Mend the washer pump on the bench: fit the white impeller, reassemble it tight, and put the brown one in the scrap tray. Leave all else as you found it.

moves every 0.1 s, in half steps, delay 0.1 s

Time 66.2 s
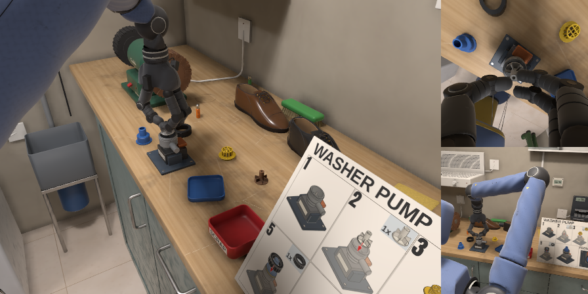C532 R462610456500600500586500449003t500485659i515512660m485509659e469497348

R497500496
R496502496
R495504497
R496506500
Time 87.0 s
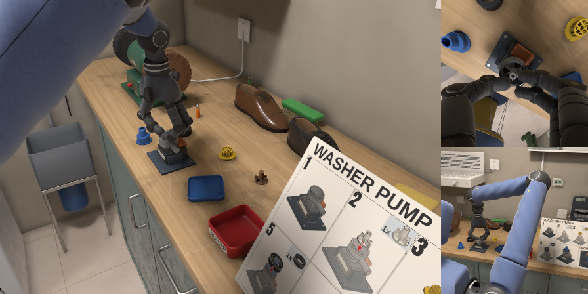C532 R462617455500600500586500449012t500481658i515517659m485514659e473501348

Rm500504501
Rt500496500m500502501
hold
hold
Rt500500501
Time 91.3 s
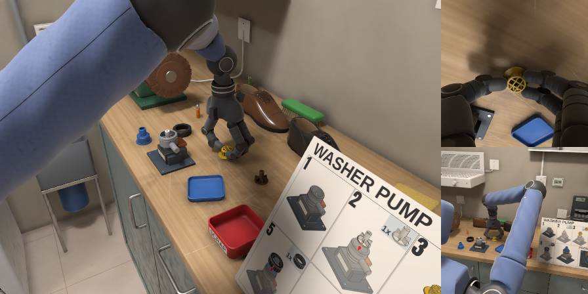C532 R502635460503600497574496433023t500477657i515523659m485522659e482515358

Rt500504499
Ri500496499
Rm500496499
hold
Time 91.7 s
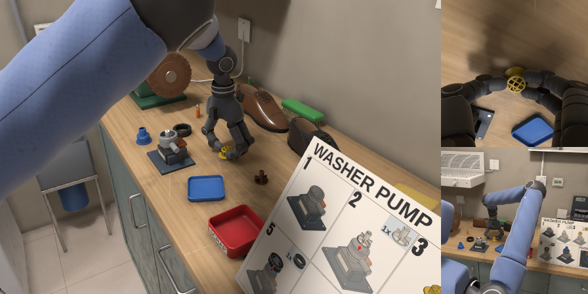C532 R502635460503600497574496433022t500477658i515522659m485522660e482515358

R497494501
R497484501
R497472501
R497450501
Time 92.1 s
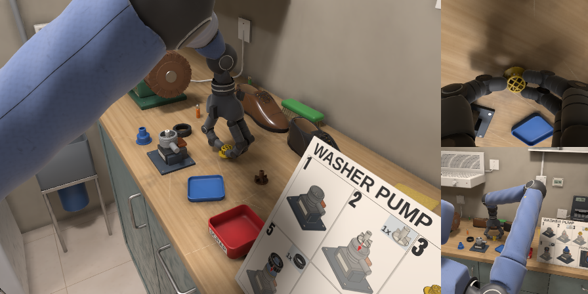C532 R502632460503600497574496433022t500477658i515522660m485521660e481514357

R497428501
R491410500
R482404500500498500500
R455416500500494500500
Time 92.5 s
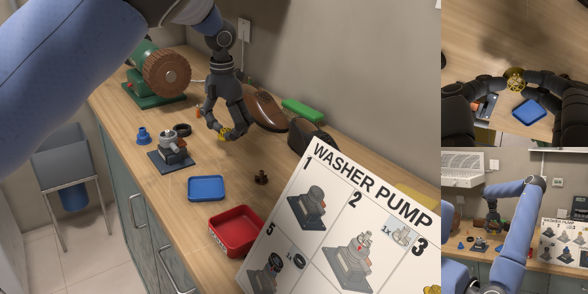C532 R501614460503600498574496433022t500477658i515522660m485521660e475505355

R427436499497490501500e462458495
R407462498497486501500
R398484498500486500500
R397496496500486500500
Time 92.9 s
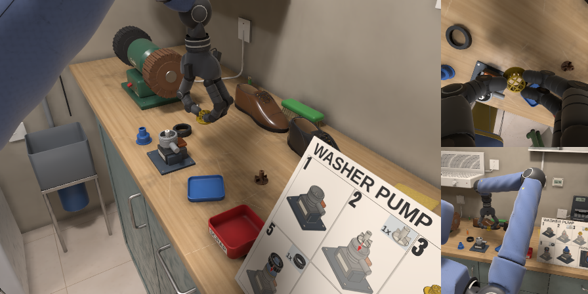C532 R483605459504600498580496440022t500477658i515522660m485521660e468498352

R398500494499486502500
R411510498499488502500
R431524499499490502500
R460530500
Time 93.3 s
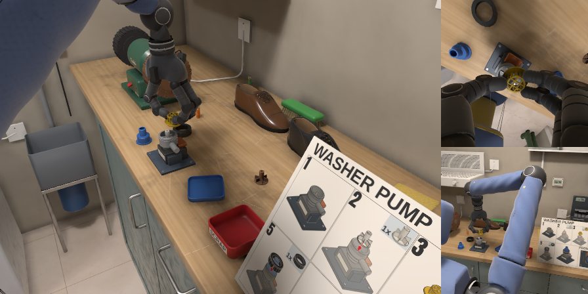C532 R464608458504600498585495448022t500477658i515522660m485521660e467496352

R482528500
R495516502
R497504501
hold
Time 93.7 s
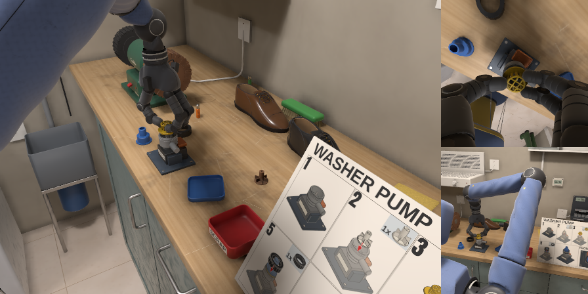C532 R462612458503600498586496448022t500477658i515522660m485521660e469498352

R496498500
hold
hold
R497500501506500496500
R497502501516500490500
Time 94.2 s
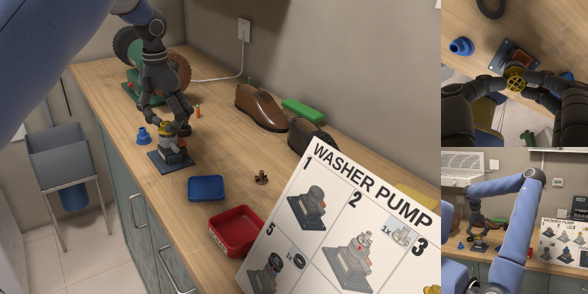C532 R462612458504600498586496448022t500477658i515522660m485521660e470499351

R498504499519500489500e514502462
R498504499513500493500
R496504500
R493504496
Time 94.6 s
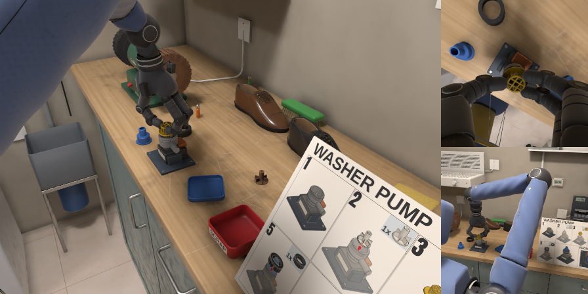C532 R463613458510599509585496448022t500477658i515522660m485521660e472499346

R495502497496500503500
R496502498490500506500
R499504502487500507500
R500504504486500506500
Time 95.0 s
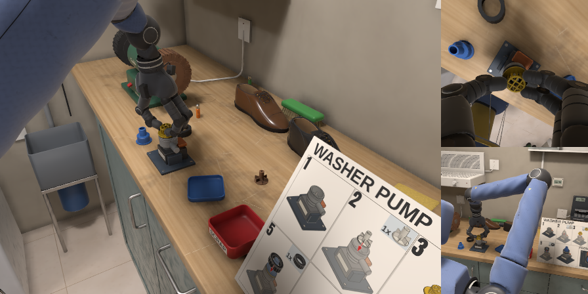C532 R462615458507600504585497448022t500477658i515522660m485521660e471499349

R498502504488500505500
R498500504
hold
hold
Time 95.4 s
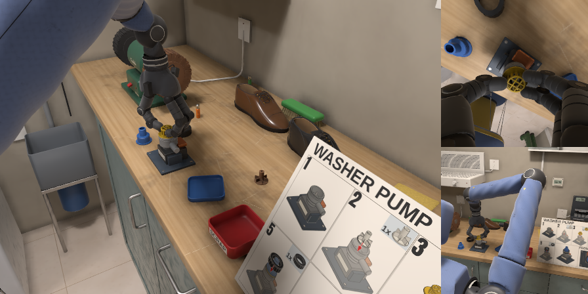C532 R462615458503600498586496448022t500477658i515522660m485521660e470499353

R497498501
hold
hold
hold
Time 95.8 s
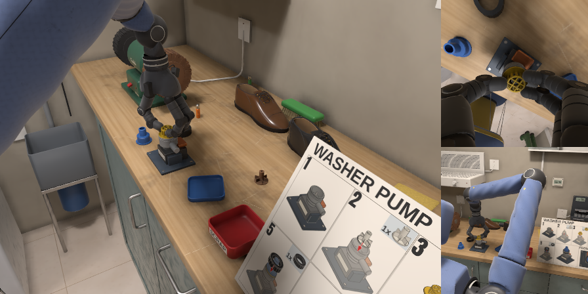C532 R462615458503600498586496448022t500477658i515522660m485521660e470499353

Rt500503499
Rt500501500i500499500m500499500
Rt500499500i500501500m500501500
Rt500498500i500502500m500502500
Rt500497500i500504500m500504500
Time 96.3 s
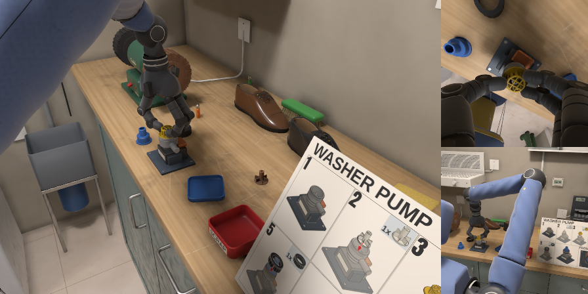C532 R462615458503600498586496448024t500476658i515523660m485522660e470499353

Rt500495501i500505500m500505500
Rt500491500i500509500m500510500
Rt500492500m500508500
hold
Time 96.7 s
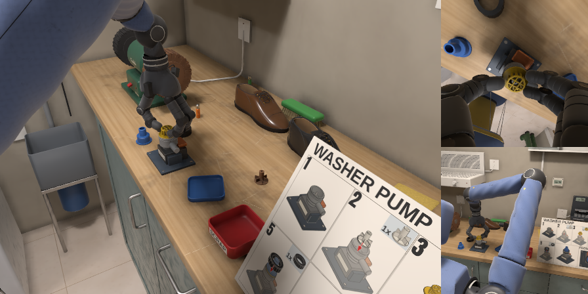C532 R462615458503600498586496448038t500469658i515530660m485529660e470499353

hold
R497494501
R497478501
R493458505500498500500
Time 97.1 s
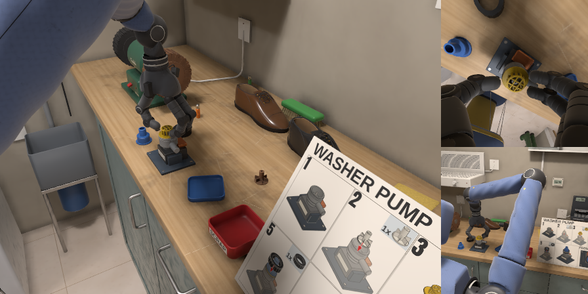C532 R462615458503600498586496448045t500466658i515533660m485533660e469499352

R478450522500488500500
R461456543500478500500
R447478561498470499500
R442502567498464499500
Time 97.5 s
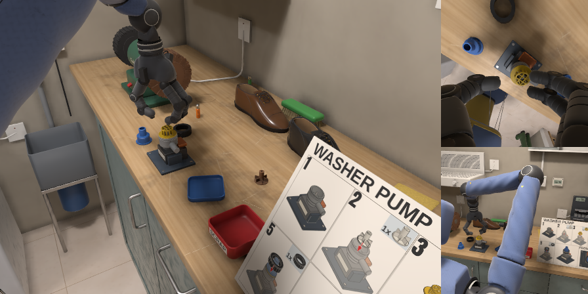C532 R457605464504600499591496459045t500466658i515533660m485533660e462494359

R438520570500462500500
R440526566502464501500e471510566
R446544558502468501500
R454560547502474501500
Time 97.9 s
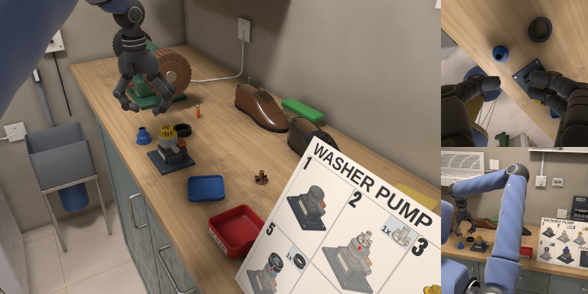C532 R444610479504600499599496485045t500466658i515533660m485533660e455496374

R472562529502484501500
R488550512
R495528502
hold
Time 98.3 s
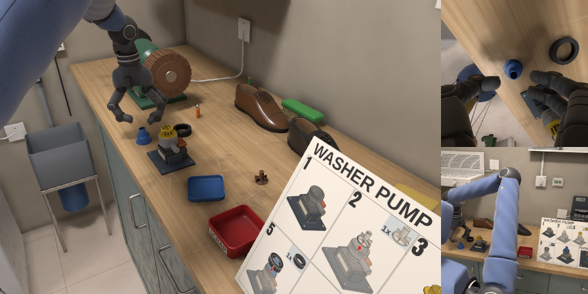C532 R440623484504600499600496495045t500466658i515533660m485533660e457501380

hold
hold
R497518501
R497536501
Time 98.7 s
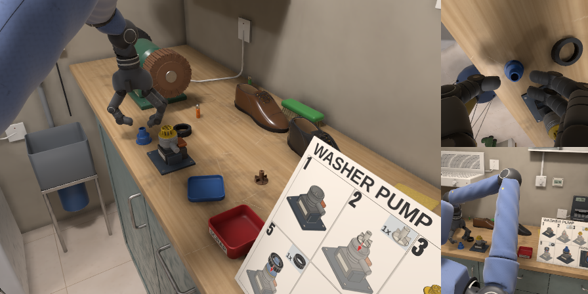C532 R439623484504600500600496495045t500466658i515533660m485533660e458502380

R497544501
R497542501
R496534500
R496524500
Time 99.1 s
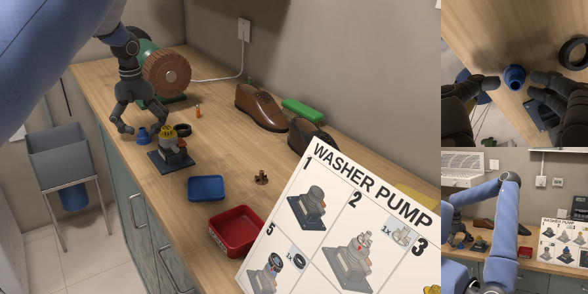C532 R439633484504600500600496494045t500466658i515533660m485533660e460507383

R496512500
hold
hold
hold
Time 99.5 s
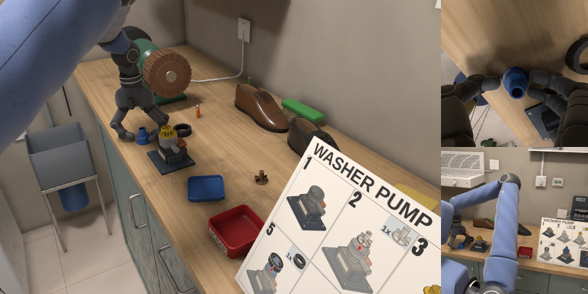C532 R439636484504600500600496494045t500466658i515533660m485533660e461508384

Rt500507500i500492500m500491500
Ri500489500m500490500
Ri500495500m500495500
Rt500503500i500495500m500496500
Rt500500499i500500499m500499499
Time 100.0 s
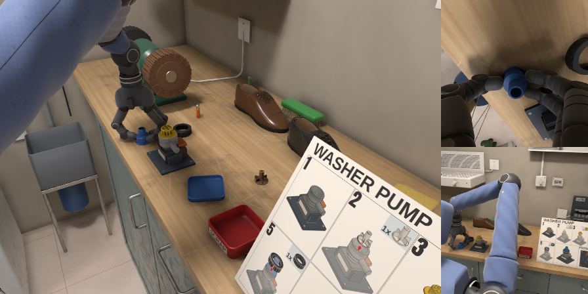C532 R439636484504600500600496494032t500471659i515526660m485526660e461508384

Rt500501499i500498499m500497499
Rt500503498i500497498m500496498
Rt500504498
R497490501t500506499i500495499m500495499
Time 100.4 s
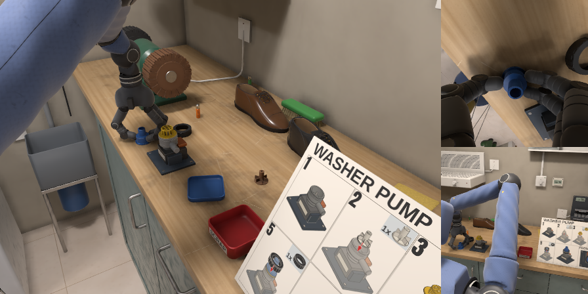C532 R439636484504600500600496494031t500471658i515525659m485525660e461508384

R499476502t500505499m500495499
R500456500
R498434499t500505498m500495498
R498416499
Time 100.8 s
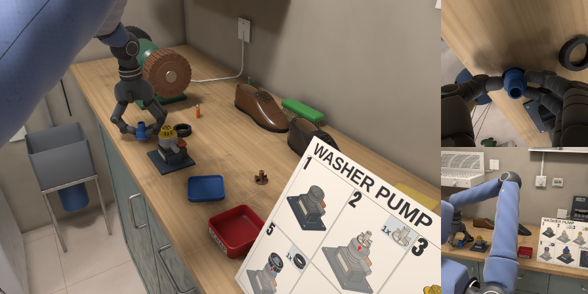C532 R439627484504600500600496495030t500472658i515525660m485524660e459503381

R499402497498502499500
R508402488498508499500e466452470
R526410470498516499500
R542434452498526499500
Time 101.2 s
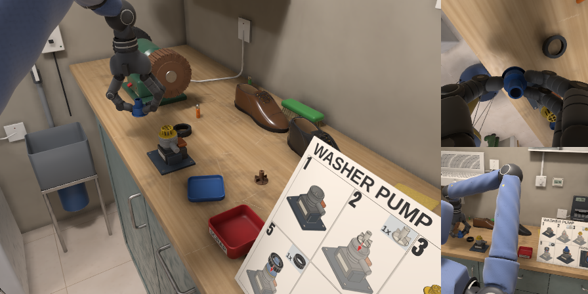C532 R442607481504600500599496488030t500472658i515525660m485524660e453493372

R553462439500532500500
R558484433500536500500
R559494431498536499500
R554504437498534499500
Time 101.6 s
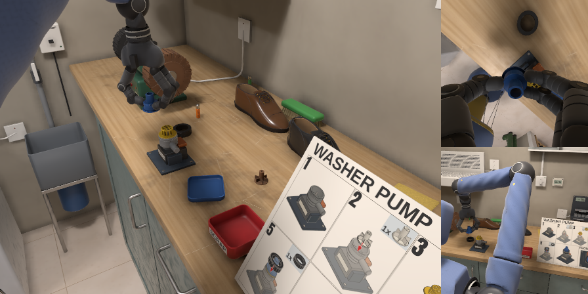C532 R455602467504600499593496463030t500472658i515525660m485524660e460492358

R544516448498530499500
R531524464498520499500
R513530482498510499500
R502524496
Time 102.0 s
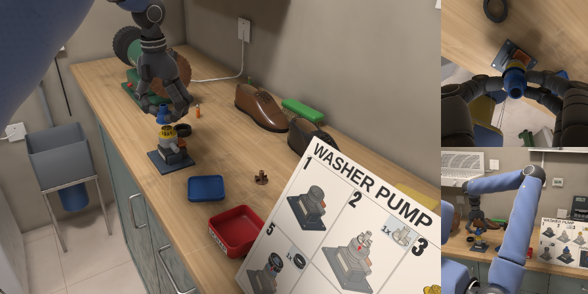C532 R463607458503600498586496449030t500472658i515525660m485524660e467496351

R497510501
hold
hold
hold
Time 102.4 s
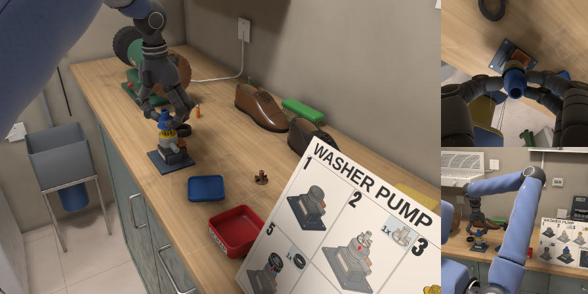C532 R463608458504600498586496449030t500472658i515525660m485524660e467497352

R496498498504500496500
R495500493516500490500
R494502490519500489500
R495504493513500493500
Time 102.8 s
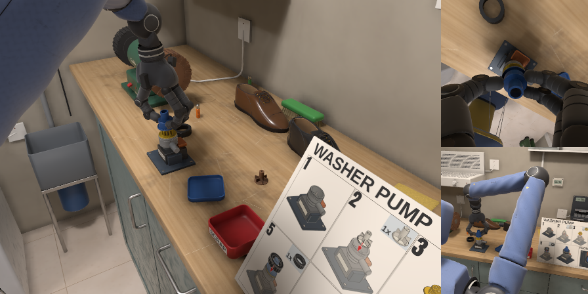C532 R462609457509599506586496448030t500472658i515525660m485524660e470497345

R496504503
R498504508
R500502509496500503500
R502502505490500506500
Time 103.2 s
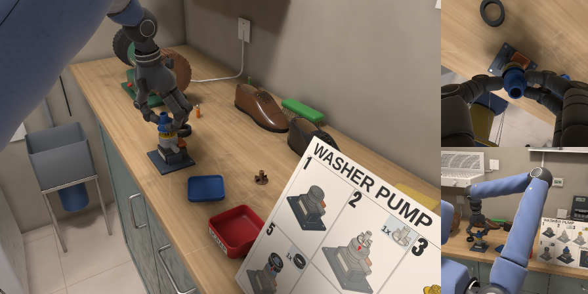C532 R463610458509599507586496448030t500472658i515525660m485524660e471498345

R501502503487500507500
R496504503487500507500
R497504501490500506500
R496506500e494500517
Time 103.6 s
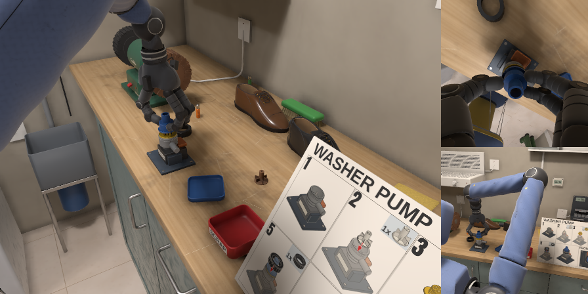C532 R463611458504600499586496449030t500472658i515525660m485524660e469498351

R496506498e497500510
R496506500498500499500
R497506501
R499508502
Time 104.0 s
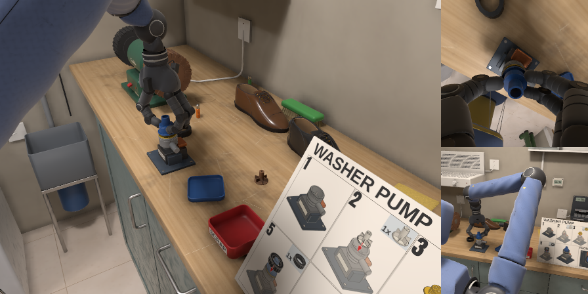C532 R463613458504600497586496449030t500472658i515525660m485524660e469498353

R497506501
hold
hold
hold
